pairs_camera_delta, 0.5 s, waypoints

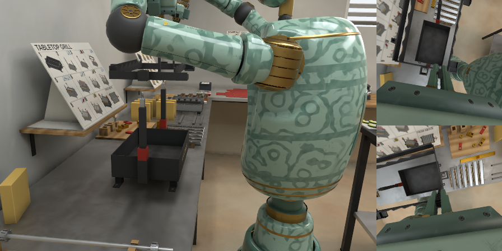R -62 -357 1228, -23 93 28, 9 -27 96, 9. L -87 -267 918, 2 78 63, 100 4 -9, 7. Base. Camera 484, 3 -96 -27

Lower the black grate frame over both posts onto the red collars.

R: position x=+3 y=+18 z=+3 rotation rx=+0.3 ry=-0.2 rz=+0.9 grip=-9 | L: position x=+2 y=+19 z=+7 rotation rx=+1.1 ry=+0.1 rz=+1.8 grip=-7 | base forward=+0 left=+0 turn_left=+0.0
